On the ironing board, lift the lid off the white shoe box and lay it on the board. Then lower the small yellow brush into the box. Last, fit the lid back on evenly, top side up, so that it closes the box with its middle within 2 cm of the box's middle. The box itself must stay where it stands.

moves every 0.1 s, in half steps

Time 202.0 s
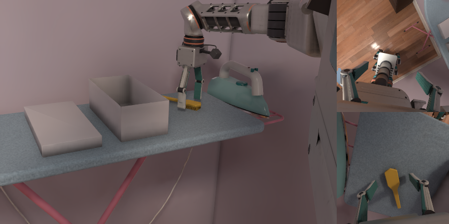C521 R525594530500600500449500414104e573520461 L484503334500600500529500596144e464452253

hold
hold
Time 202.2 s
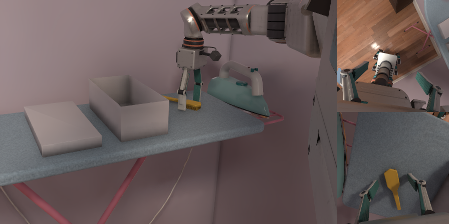C521 R525595530500600500449500414084e573521461 L484503334500600500529500596144e464452253

hold
hold
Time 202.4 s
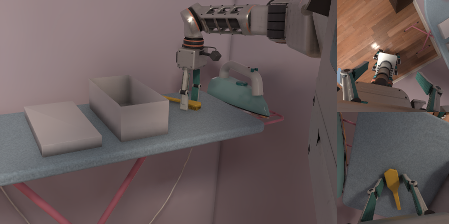C521 R525595530500600500449500414064e573521461 L484503334500600500529500596144e464452253

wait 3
R500500500500500500460
R500500500500500500460
R500500500500500500460
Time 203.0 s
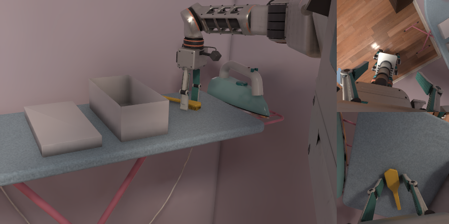C521 R525595530500600500449500414061e573521461 L484503334500600500529500596144e464452253

R500500500500500500460
R500500500500500500460
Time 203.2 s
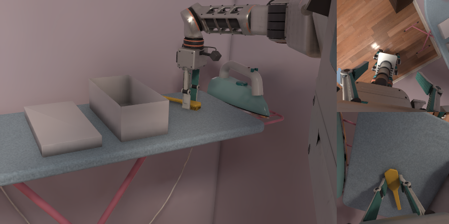C521 R525595530500600500449500414037e573521461 L484503334500600500529500596144e464452253

hold
R500492500
